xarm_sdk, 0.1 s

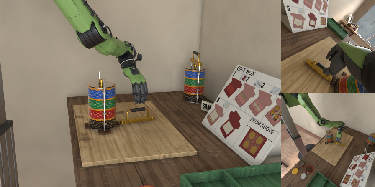R 352 -495 918, 1 -2 -100, -83 -56 0, 36, tips 15 22 124, 21 73 125, 4 72 125, -12 73 122. Base. Camera -946 -544 1322, 96 3 -28, 4 -100 2
arm.set_servo_cartesian([352.3, -494.7, 918.4, 179.7, -1.0, -56.3])
arm.set_gripper_position(317)
arm.move_thumb(15.0, 21.7, 124.3)
arm.move_index(21.4, 72.6, 125.1)
arm.move_middle(4.2, 72.4, 125.4)
arm.move_ring(-12.3, 72.5, 121.8)
base.move(0.0, 0.0, 0.0)

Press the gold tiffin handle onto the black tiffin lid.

arm.set_servo_cartesian([352.1, -494.5, 899.2, 180.8, -0.6, -56.3])
arm.move_thumb(14.6, 21.4, 124.3)
arm.move_index(21.4, 72.7, 125.0)
arm.move_middle(4.2, 72.9, 124.7)
arm.move_ring(-12.3, 72.6, 121.8)
